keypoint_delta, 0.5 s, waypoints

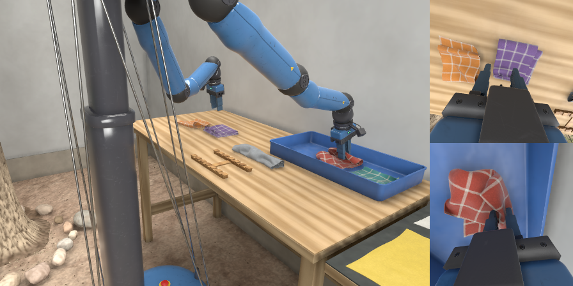R 522 441 1172, 23 96 15, 81 -28 52, 21. L 16 353 1606, 11 98 14, 54 5 -84, 44. Base. Camera 478, 0 32 95, 100 -1 0

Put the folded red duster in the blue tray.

R500488499493501496504498503 L522495469 B500500500
